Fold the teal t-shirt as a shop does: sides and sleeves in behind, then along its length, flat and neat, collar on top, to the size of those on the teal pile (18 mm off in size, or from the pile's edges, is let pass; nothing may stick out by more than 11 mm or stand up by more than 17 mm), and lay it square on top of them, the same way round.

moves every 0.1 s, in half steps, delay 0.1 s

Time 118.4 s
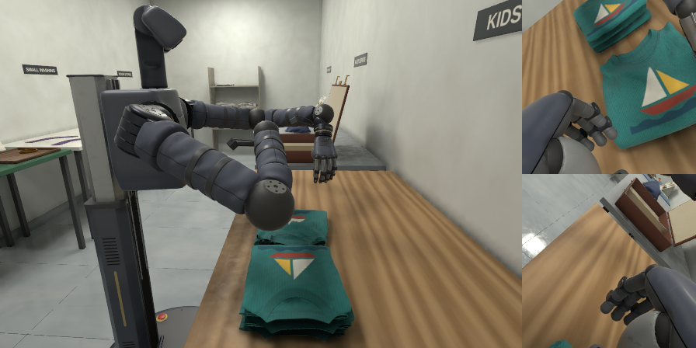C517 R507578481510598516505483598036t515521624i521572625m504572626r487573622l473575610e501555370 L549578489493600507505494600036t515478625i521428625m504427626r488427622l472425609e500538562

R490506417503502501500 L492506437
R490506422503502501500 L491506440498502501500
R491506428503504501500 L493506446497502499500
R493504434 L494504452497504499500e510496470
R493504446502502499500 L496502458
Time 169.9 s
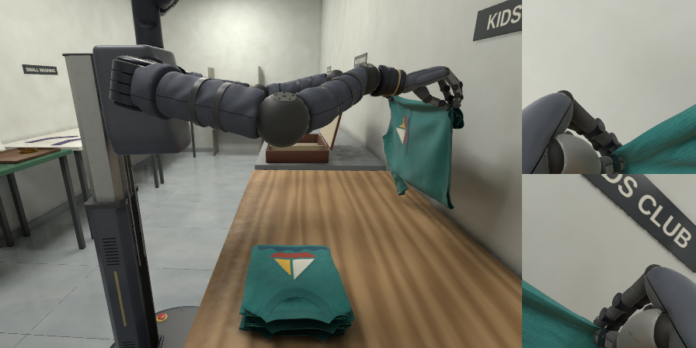C517 R616515435571570493569428494000t515539624i522551626m505552626r488547622l473549609e511517381 L626515538572569493431572506000t515463626i521447626m507448627r488453622l472451609e499515564

R473526502500500504500 L473526502500500504500
R473526502 L473526502500500504500
R471528502500500504500 L472528503
R471530502 L471530502500500504500
R469532503500500504500e489510486 L469532503e479516527
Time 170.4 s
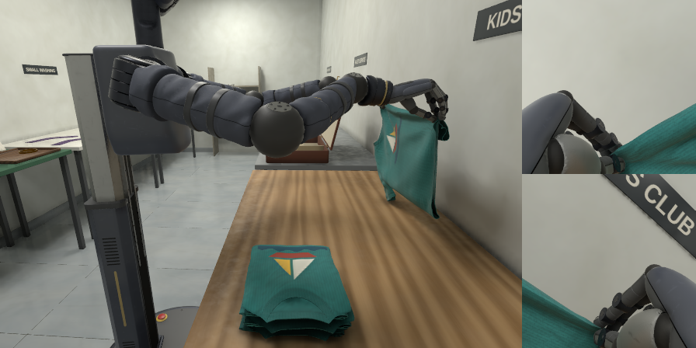C517 R609523436569572494572431493000t515539624i522551626m505552626r488547622l473549609e508521377 L618523538569572494428569506000t515463626i521447626m507448627r488453622l472451609e494522570

R469532503500500504500e491508485 L469532503500500504500e476516526
R467532504500500504500e489512486 L467534504500500504500
R467534504500500504500e487516487 L466534502500500504500
R466534502500500504500e487514487 L464534503500500504500
R464536503500500504500 L464534503500500504500
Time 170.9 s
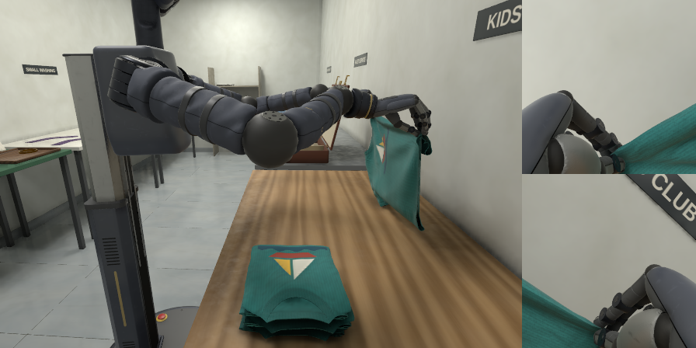C517 R600532437566575494574433493000t515539624i522551626m505552626r488547622l473549609e505524373 L609532539566575494426567506000t515463626i521447626m507448627r488453622l472451609e487527576

R462536502500500504500 L464536503500502504500
R463536504500500504500 L463536504500502504500
R463536504500500504500 L463536504500500504500
R463538504500500504500 L461536505500500504500
R460538503500500504500 L460538503500500504500
